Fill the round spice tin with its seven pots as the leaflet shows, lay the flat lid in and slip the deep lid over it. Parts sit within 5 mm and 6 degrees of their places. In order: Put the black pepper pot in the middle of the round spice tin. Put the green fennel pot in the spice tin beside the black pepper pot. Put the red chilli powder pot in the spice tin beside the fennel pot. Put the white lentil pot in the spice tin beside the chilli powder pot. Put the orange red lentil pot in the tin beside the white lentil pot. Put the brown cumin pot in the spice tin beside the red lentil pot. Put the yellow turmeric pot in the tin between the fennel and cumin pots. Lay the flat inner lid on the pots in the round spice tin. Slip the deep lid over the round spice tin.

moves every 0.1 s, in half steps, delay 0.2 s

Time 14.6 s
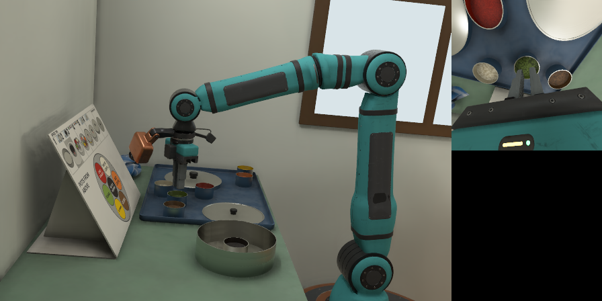C515 R480622593500600500556500417014

R500512500
R500524500
R502532499
R502532499
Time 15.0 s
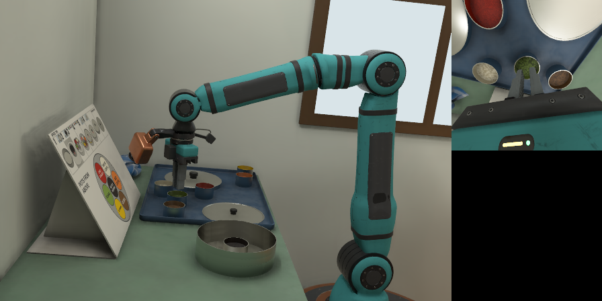C515 R480622593500600500556500417014

R502524499
R500516500
hold
R503504500500500500521
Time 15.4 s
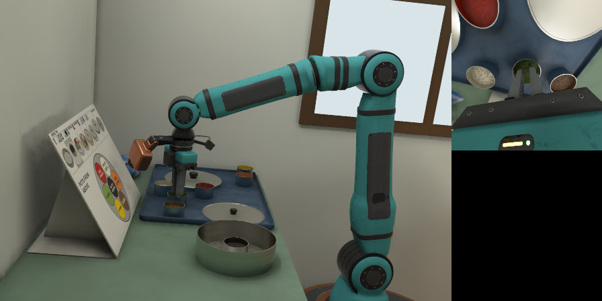C515 R480627592500600500556500417014

hold
hold
hold
R503496500
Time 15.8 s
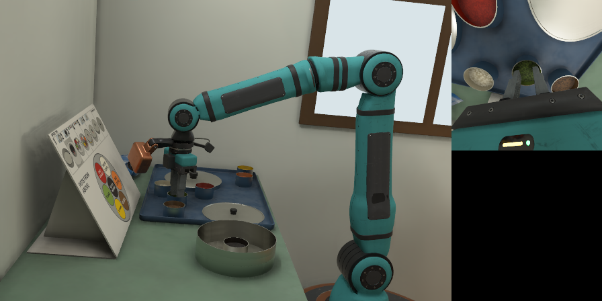C515 R480628592500600500556500417030

R503482500
R503462500
R502432499
R505408494
R520398469
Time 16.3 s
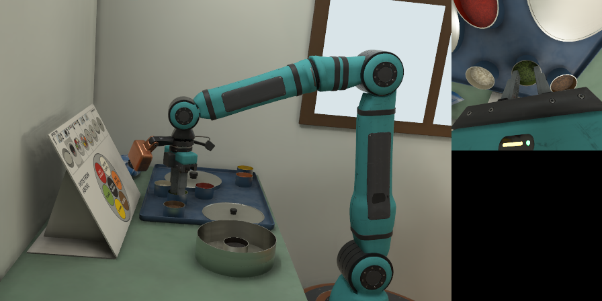C515 R480625592500600500556500417030

R541404440
R559424410
R570446392
R576466383500498500500
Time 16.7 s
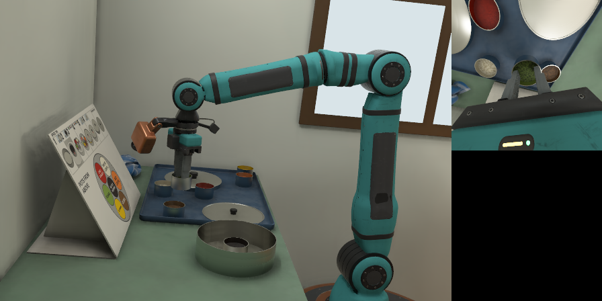C515 R484610586500600500556500417030

R578478379
R582486376
R582492376
R582498376
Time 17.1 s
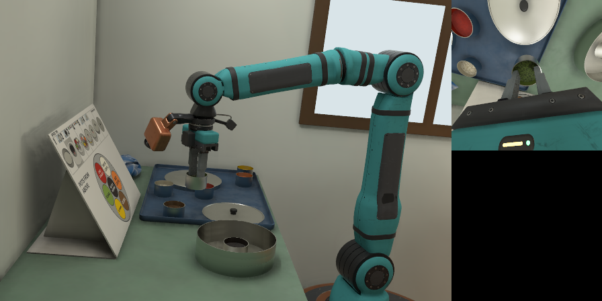C515 R496606568500600501557501418030

R581502375497498500500
R580506378
R576510383
R568516396
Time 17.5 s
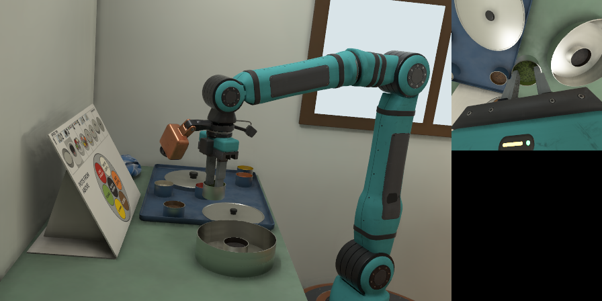C515 R508606549500600501557501418030

R558522412
R543526436
R530528456
R518520477
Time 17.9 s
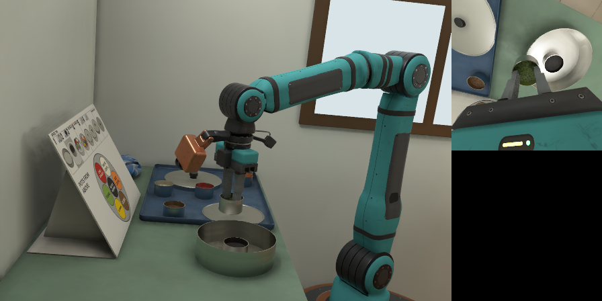C515 R517609535500600500557500418030

hold
hold
hold
hold
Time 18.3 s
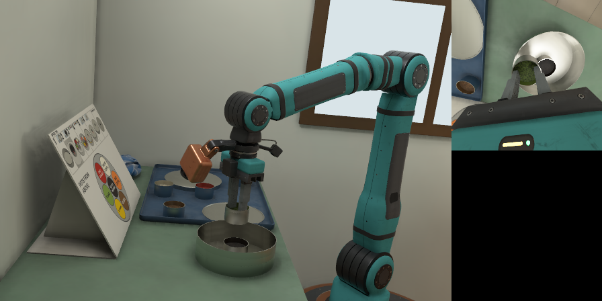C515 R520612532500600500557500418030

R500512500
R498524501
R500536503
R501540504
R502540503
R502540503
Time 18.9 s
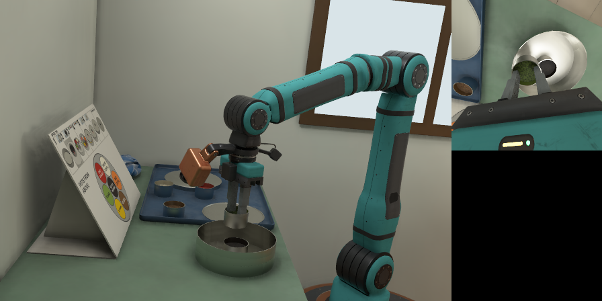C515 R519616532500600500557500418030

R502540503
R502540503
R501536502
R501530502
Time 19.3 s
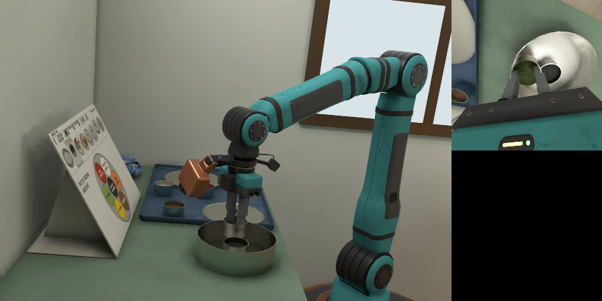C515 R519622532500600500557500418030

R501524502
R501516502
R501510502
hold
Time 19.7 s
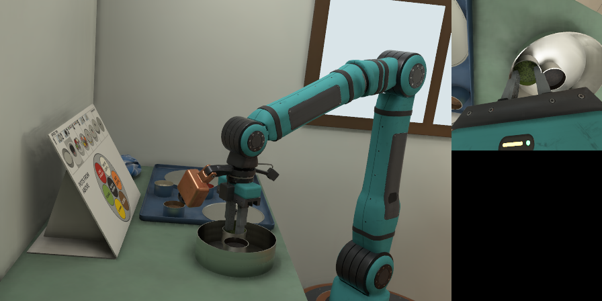C515 R519627532500600500557500418030

hold
hold
R503500500500500500490
R503500500500500500490
R503500500500500500490
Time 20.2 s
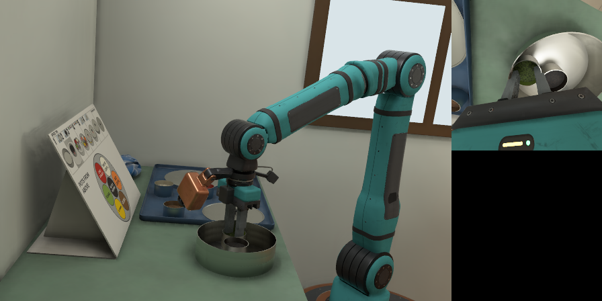C515 R519628532500600500557500418030

R501498502500500500493
hold
hold
R501486502
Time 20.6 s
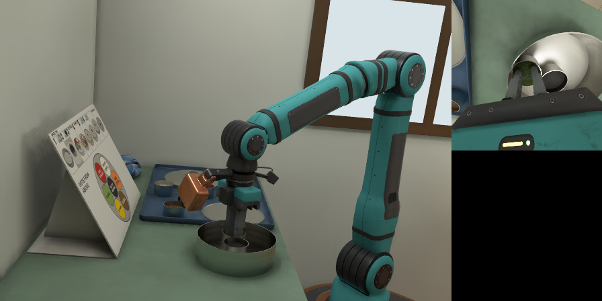C515 R519629532500600500557500418013

R503466500
R501440512498502504500
R494416529496506508500
R485412559490512514500
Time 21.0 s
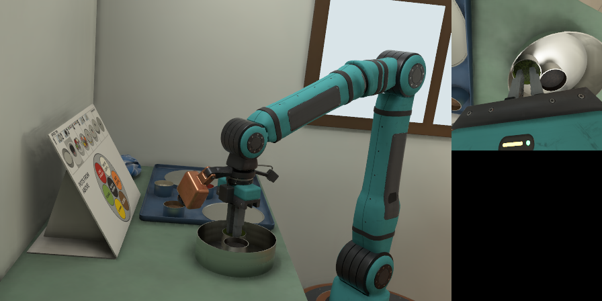C515 R519625532500600500557500418013

R474422592486518522500
R469442615484524529500
R463460629483528534500
R462474634484532536500
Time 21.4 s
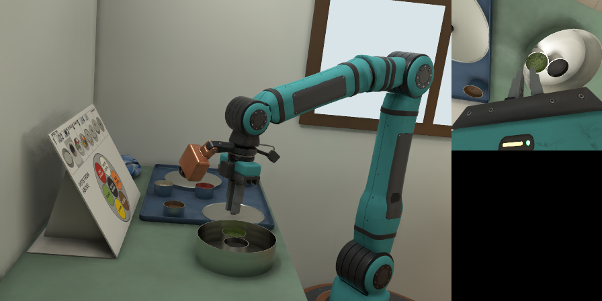C515 R516614543491599494551500414013

R462482637487534536500
R463488641490538531500
R464492647495540521500
R467498651501540504500
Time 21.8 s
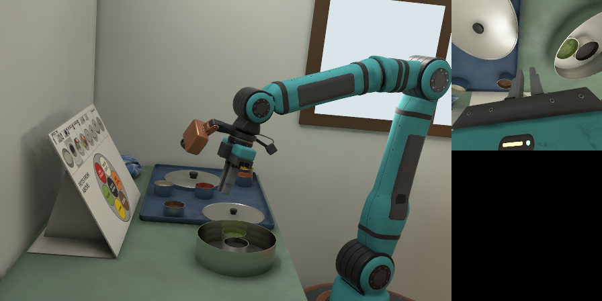C515 R509610563472595489536499407013

R471502650504538488500
R476508647506536474500
R478512643506534467500
R479516640505532462500
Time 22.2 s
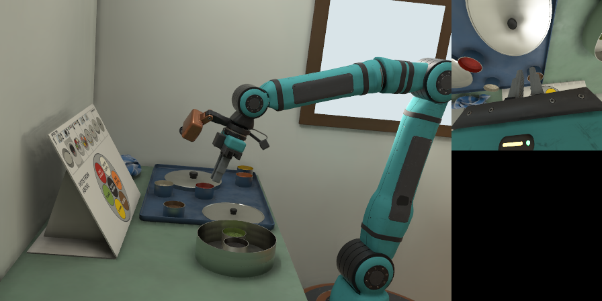C515 R504610585472596494516498401013

R480522639504530460500
R483530629503526463500
R486542612503522469500
R489546586502516479500
